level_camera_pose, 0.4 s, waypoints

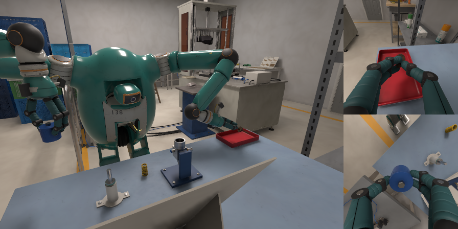R -352 202 477, 0 100 0, 97 0 -22, 39, tips 0 -29 145, 12 27 146, -12 28 147. L 291 344 798, 88 41 25, 27 0 -96, 0, tips 0 9 145, 12 -5 146, -12 -9 147. Base. Camera 424, 0 33 94, 100 1 0
R412550369500600500597500478039t500500500i500500500m500500500 L573586450588541525527500404000t500500500i500500500m500500500 B500500500

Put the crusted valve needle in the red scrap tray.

R412550369500600500597500478024t500523492i500483495m500483495 L570592451t500495498i500502499m500505498
